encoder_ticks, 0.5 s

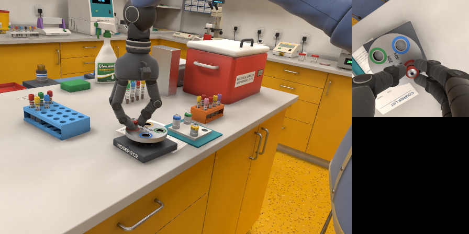R joints 114 19 -107 111 -74 19 138, 664 25 84, -1 0 -100, 73 68 -1, 12, tips 0 -18 176, 15 15 177, -15 17 177. Torso joints 618. Base. Camera 298 658 380, 34 -87 -36, -91 -40 10
3350,2263,836,3311,1204,2264,3624,12,0,-18,176,15,15,177,-15,17,177,618,0,0,2048

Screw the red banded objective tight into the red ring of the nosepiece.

3384,2253,797,3313,1243,2280,3592,10,0,-19,176,15,16,177,-15,18,177,617,0,0,2048
